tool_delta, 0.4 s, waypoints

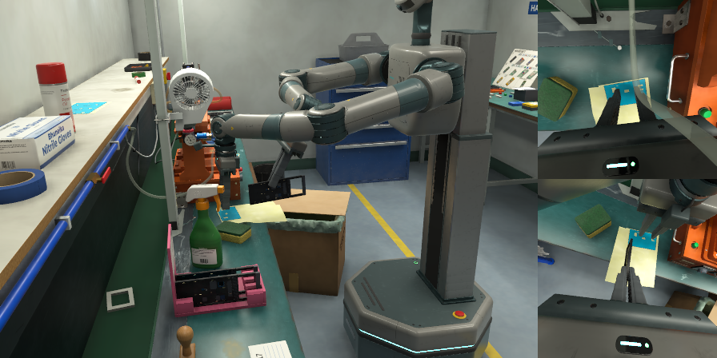R -6 519 1442, -44 89 -3, -27 -10 96, 5. L -164 594 1463, -7 100 0, -25 -2 97, 32. Base. Camera 632, -1 33 94, 100 3 0

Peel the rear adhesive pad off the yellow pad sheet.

R522492533502498499495 L500500499502493497500 B500500500
